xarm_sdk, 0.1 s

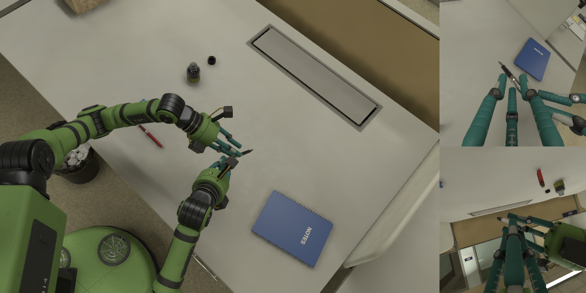R 524 280 170, 35 76 -54, -94 28 -21, 14. L 555 326 156, 78 -26 -57, 25 -71 66, 25. Camera 454 -104 1103, 5 42 -90, 100 -2 5
right.set_servo_cartesian([523.7, 280.4, 169.7, -158.6, 54.3, -89.1])
right.set_gripper_position(115)
left.set_servo_cartesian([554.9, 325.5, 156.2, 130.9, -28.9, 48.7])
left.set_gripper_position(208)

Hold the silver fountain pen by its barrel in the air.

right.set_servo_cartesian([522.6, 277.5, 169.7, -154.0, 53.4, -82.9])
right.set_gripper_position(74)
left.set_servo_cartesian([536.0, 346.7, 164.4, 129.9, -28.3, 52.2])
